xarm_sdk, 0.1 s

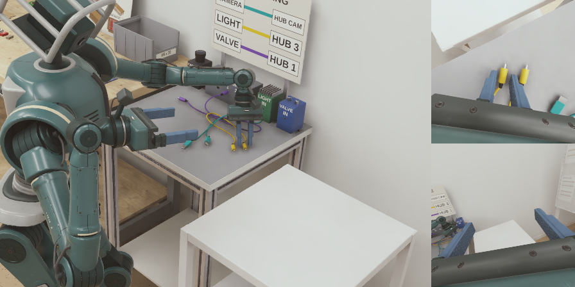R 376 -271 427, 86 50 -7, 50 -86 8, 110. L 530 349 21, 8 -35 -93, -98 -21 -1, 24. Base. Camera 489 -1444 1100, -3 85 -52, 100 7 6
right.set_servo_cartesian([375.9, -271.2, 426.9, 131.2, -83.9, 78.9])
right.set_gripper_position(850)
left.set_servo_cartesian([529.8, 348.9, 20.9, -179.5, -21.3, -78.3])
left.set_gripper_position(183)
base.move(0.0, 0.0, 0.0)

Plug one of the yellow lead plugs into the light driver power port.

right.set_servo_cartesian([375.8, -271.2, 426.9, 131.2, -83.9, 78.9])
left.set_servo_cartesian([529.8, 348.9, 9.9, -179.6, -21.3, -78.3])
left.set_gripper_position(160)
base.move(0.1, 0.2, 0.0)
